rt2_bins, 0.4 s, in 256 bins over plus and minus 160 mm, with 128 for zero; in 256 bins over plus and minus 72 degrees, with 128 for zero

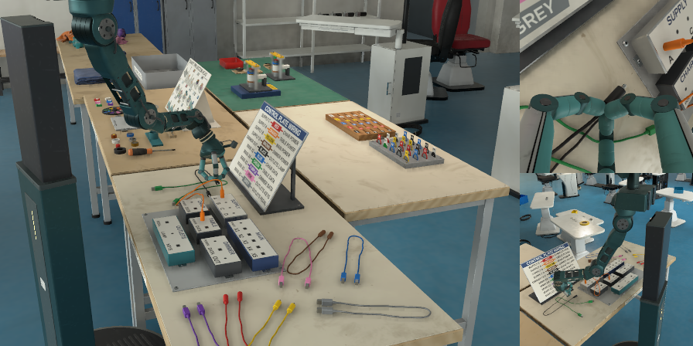R 486 7 868, -22 -53 -82, -96 -3 27, 1, tips 0 -10 136, 6 3 133, -9 5 137. Base. Camera -607 -1788 1744, 54 75 -37, 81 -58 0

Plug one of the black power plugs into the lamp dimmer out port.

0 137 140 197 136 111 118 255 128 130 127 126 127 127 130 126 127 128 128 128
